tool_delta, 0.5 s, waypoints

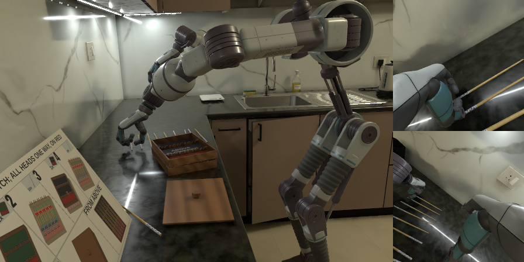R -164 218 1690, 0 100 0, -98 0 -18, 119, tips 21 -14 152, 30 130 154, 6 130 154. L -302 456 1380, 1 100 0, 98 -1 22, 6, tips 24 -39 133, 27 -76 135, 9 -55 93. Base. Camera 1284, -1 28 96, 100 4 0

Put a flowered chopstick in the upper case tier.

R500500500i500500500m500500500 L499498518500500501500t500500500i500500500m500500500 B500500500
